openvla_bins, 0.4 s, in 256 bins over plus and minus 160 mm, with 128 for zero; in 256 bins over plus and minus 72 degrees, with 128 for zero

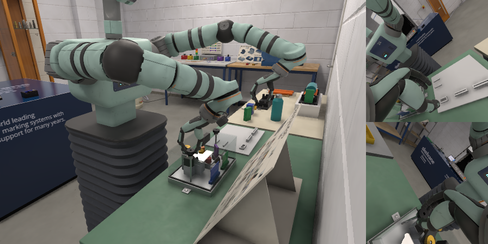R 25 86 710, 2 94 35, -97 -7 24, 19, tips 13 24 104, 20 56 105, 5 55 105. L 325 -95 950, 2 93 36, 98 6 -21, 35, tips 13 -15 104, 20 -63 106, 6 -63 105. Base. Camera 469, -2 -93 -36

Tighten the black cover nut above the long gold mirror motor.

127 129 127 130 205 158 12 128 128 128 128 128 128 128 128 128 128 128 128 128 128 128 110 128 128 128 128 128 128 128 128 128 128 128 128
